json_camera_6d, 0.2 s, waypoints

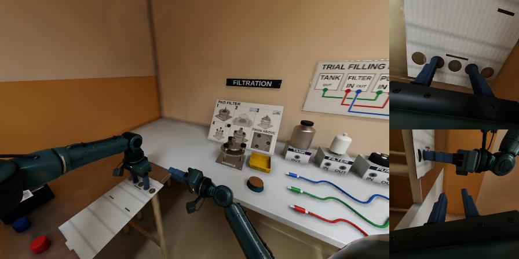R -86 174 519, -87 -21 44, -16 -73 -66, 30. L -234 232 565, 0 91 42, -87 -21 45, 62. Base. Camera 460, 0 -91 -41
{"right": {"position": [-0.086, 0.174, 0.519], "rotation": [-0.463, 0.650, -0.603, -0.159, -0.730, -0.664], "gripper": 0.030}, "left": {"position": [-0.234, 0.232, 0.565], "rotation": [-0.493, 0.365, -0.790, -0.870, -0.206, 0.448], "gripper": 0.062}, "base": [0.000, 0.000, 0.000]}

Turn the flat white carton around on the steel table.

{"right": {"position": [-0.114, 0.192, 0.520], "rotation": [-0.464, 0.650, -0.602, -0.161, -0.730, -0.664], "gripper": 0.030}, "left": {"position": [-0.242, 0.225, 0.546], "rotation": [-0.493, 0.358, -0.793, -0.870, -0.202, 0.450], "gripper": 0.098}, "base": [0.000, 0.000, 0.000]}
